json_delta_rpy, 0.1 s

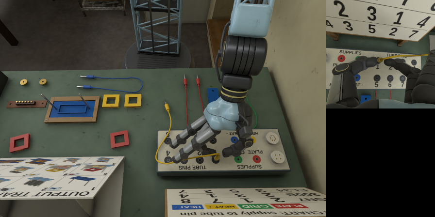R 954 321 115, 56 -1 -83, 14 -99 10, 16, tips 0 -21 158, 30 125 157, 0 19 160, -30 125 157. Camera 1130 192 678, -48 -7 -88, -11 99 -2

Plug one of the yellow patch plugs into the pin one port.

{}
